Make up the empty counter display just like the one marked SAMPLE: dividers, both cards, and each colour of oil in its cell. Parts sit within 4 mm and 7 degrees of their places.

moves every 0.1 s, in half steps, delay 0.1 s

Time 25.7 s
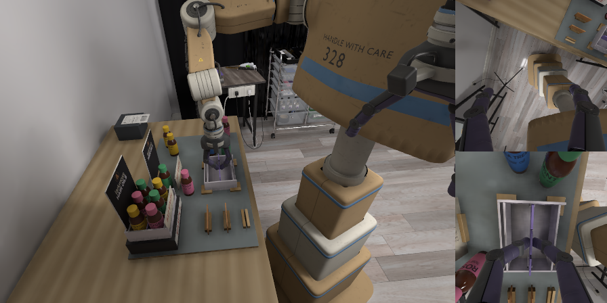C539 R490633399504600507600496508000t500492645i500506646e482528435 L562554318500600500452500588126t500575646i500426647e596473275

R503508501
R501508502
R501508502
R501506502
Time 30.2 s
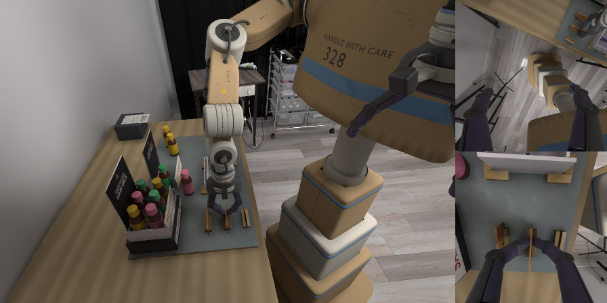C539 R496637356500600500600500509001t500491646i500508647e500536400 L562554317500600500452500588126t500575646i500426647e595473275

Rt500507496i500489494
Rt500511494i500482490
R500492504t500512494i500481490
R500472504499494498500t500512494
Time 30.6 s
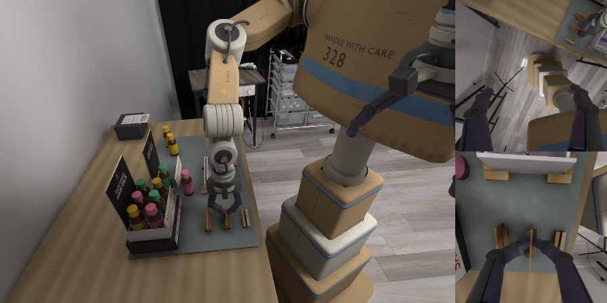C539 R496637356500600500600500509000t500492646i500507646e500536401 L562554317500600500452500588126t500575646i500426647e595473275

R499456510499486498500
R495450528500470500500
R492454551500452500500e464448537
R489464566500440500500e463446544
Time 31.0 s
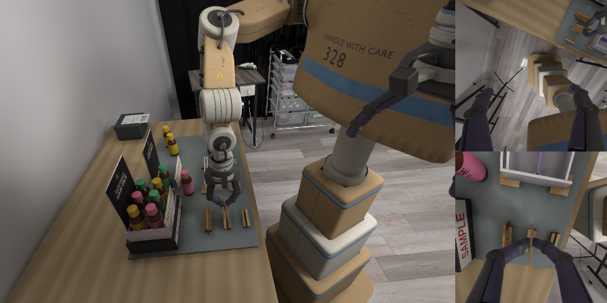C539 R495629360500600500597500525000t500493645i500507646e496530404 L562554317500600500452500588126t500575646i500426647e595473275

R488474576502432499500e467456551
R489482578502430499500e470464552
R489488578502430499500e473468553
R488490576500430500500e475484561
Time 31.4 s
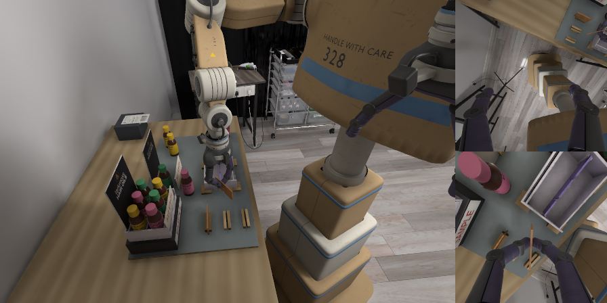C539 R492625375500600500574500568000t500493645i500507646e489520415 L562554318500600500452500588126t500575646i500426647e596473275

R488492576500430500500e474498570
R487496579502430499500e475512577
R486496580502430499500e480512578
R484498581500432500500e485514582
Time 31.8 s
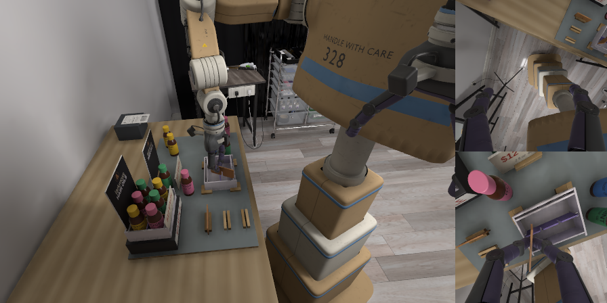C539 R489623390500600500532500595000t500493645i500507646e483518429 L562554318500600500452500588126t500575646i500426647e596473275

R484500573500438500500e492508571
R488504555500456500500e497506550
R493508536502474499500e499512531
R497506515e501514518
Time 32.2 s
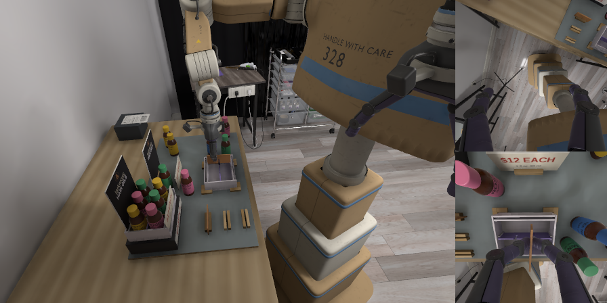C539 R486625404500600500494500600000t500493645i500507646e481520445 L562554318500600500452500588126t500575646i500426647e595473275

R500504504501498502500e500514504
hold
R503498501
hold
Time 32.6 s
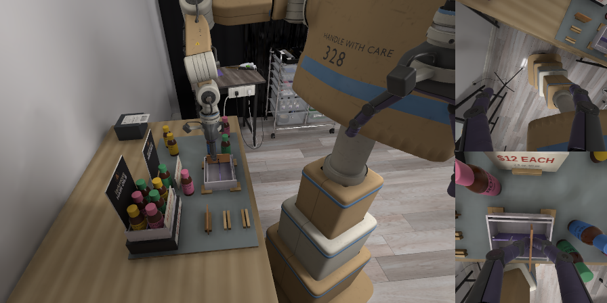C539 R485626405500600500492500600000t500493645i500507646e481522447 L562554318500600500452500588126t500575646i500426647e595473275

hold
hold
hold
R503498498
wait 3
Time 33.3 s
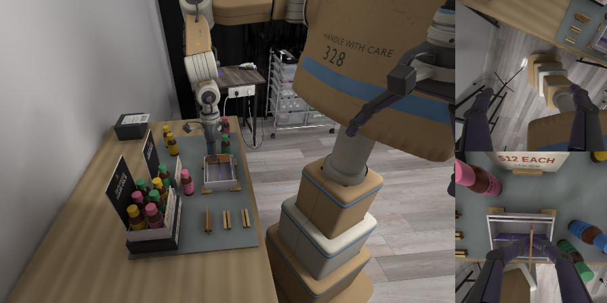C539 R486626405500600500492500600000t500493645i500507646e481522447 L562554318500600500452500588126t500575646i500426647e595472275

R502500499
R502502499502498499500
R502506499503498498500
R503508501
R503508501
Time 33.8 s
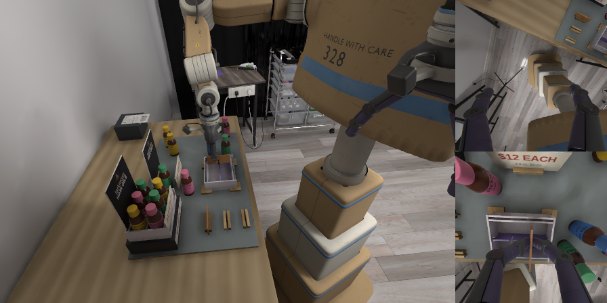C539 R486627404501600502491499600000t500493645i500507646e481523445 L562554318500600500452500588126t500575646i500426647e595472275

R503508501
R503510501
R503510501
R503508501
